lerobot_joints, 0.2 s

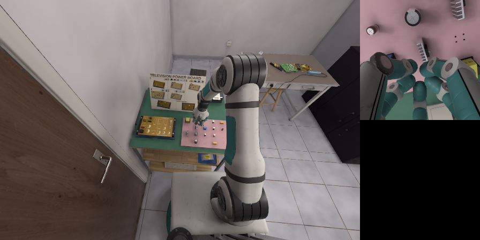R joints -4 41 108 3 31 -11, 566 43 94, 1 2 -100, 97 23 1, 15, tips 0 -19 146, 13 -5 145, 8 11 146, -9 11 146, -13 -5 145. Torso joints 761. Base. Camera 15 186 897, 58 -1 -82, -2 -100 0
{"j1.pos": -4.1, "j2.pos": 40.6, "j3.pos": 107.8, "j4.pos": 2.7, "j5.pos": 31.1, "j6.pos": -11.4, "grip.pos": 10, "thumb_x.pos": 0.0, "thumb_y.pos": -18.9, "thumb_z.pos": 145.9, "index_x.pos": 13.0, "index_y.pos": -4.9, "index_z.pos": 145.4, "middle_x.pos": 8.2, "middle_y.pos": 11.3, "middle_z.pos": 145.5, "ring_x.pos": -8.5, "ring_y.pos": 11.4, "ring_z.pos": 145.7, "little_x.pos": -12.9, "little_y.pos": -4.8, "little_z.pos": 145.2, "t1.pos": 760.7, "forward.pos": 0.0, "left.pos": 0.0, "turn_left.pos": 0.0}

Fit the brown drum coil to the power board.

{"j1.pos": -0.8, "j2.pos": 40.3, "j3.pos": 108.6, "j4.pos": 2.7, "j5.pos": 30.7, "j6.pos": -16.7, "grip.pos": 6, "thumb_x.pos": 0.0, "thumb_y.pos": -13.9, "thumb_z.pos": 142.9, "index_x.pos": 7.0, "index_y.pos": -1.9, "index_z.pos": 141.4, "middle_x.pos": 4.2, "middle_y.pos": 6.3, "middle_z.pos": 141.5, "ring_x.pos": -4.6, "ring_y.pos": 6.4, "ring_z.pos": 141.7, "little_x.pos": -6.9, "little_y.pos": -2.8, "little_z.pos": 141.2, "t1.pos": 760.7, "forward.pos": 0.1, "left.pos": 0.1, "turn_left.pos": 0.0}
